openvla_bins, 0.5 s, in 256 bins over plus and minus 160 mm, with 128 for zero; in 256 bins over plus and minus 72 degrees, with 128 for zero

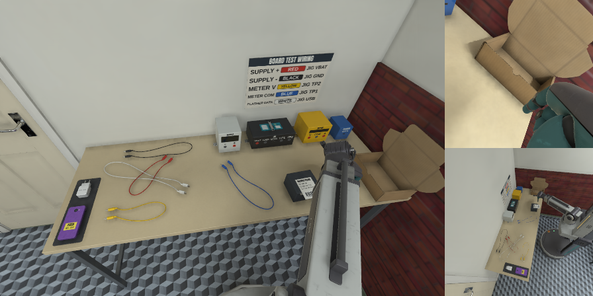R 501 127 881, 0 70 72, 98 -12 13, 66, tips 15 -11 122, 16 104 118, 6 36 87, -9 31 78, -19 32 71. Base. Head 0 46. Camera 849, 0 -69 -72

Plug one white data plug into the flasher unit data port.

92 129 133 126 111 134 133 128 138 129 127 119 131 128 128 128 128 128 128 128 128 128 128 128 128 128 128
